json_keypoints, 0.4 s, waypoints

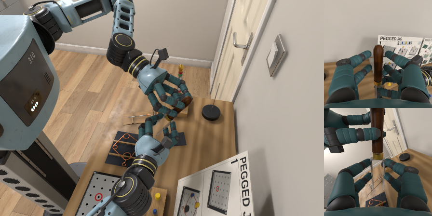R 464 -54 227, 30 94 -13, 80 -33 -50, 24, tips 18 -21 130, 19 20 130, -19 20 130, -19 -20 130. L 509 -49 305, 73 -57 -37, -51 -82 26, 28, tips 19 23 130, 19 -22 130, -19 -22 130, -19 22 130. Base. Camera 457 -400 699, 1 65 -76, 100 0 1
{"right": {"points": [427.5, -167.4, 242.7, 446.3, -46.9, 238.0, 481.9, -61.5, 215.8], "thumb": [18.5, -20.7, 130.5], "index": [18.6, 20.0, 130.3], "middle": [-18.6, 20.1, 130.4], "ring": [-18.6, -20.4, 130.4]}, "left": {"points": [421.8, 20.2, 349.3, 497.1, -68.3, 310.9, 521.8, -28.7, 298.3], "thumb": [18.6, 22.6, 129.9], "index": [18.6, -22.0, 130.2], "middle": [-18.6, -21.9, 130.3], "ring": [-18.6, 21.6, 129.9]}, "base": [0.0, 0.0, 0.000]}

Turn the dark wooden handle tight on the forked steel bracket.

{"right": {"points": [439.7, -178.4, 260.2, 456.8, -62.8, 229.0, 484.2, -72.3, 223.1], "thumb": [18.6, 4.9, 120.0], "index": [18.6, -21.2, 102.8], "middle": [-18.6, -21.4, 102.7], "ring": [-18.6, 20.1, 105.4]}, "left": {"points": [410.3, 39.8, 371.4, 472.7, -53.5, 321.5, 499.0, -11.8, 304.1], "thumb": [18.6, 24.1, 130.6], "index": [18.6, -24.1, 130.9], "middle": [-18.6, -24.1, 131.0], "ring": [-18.6, 23.9, 130.6]}, "base": [-0.1, 0.1, 0.000]}
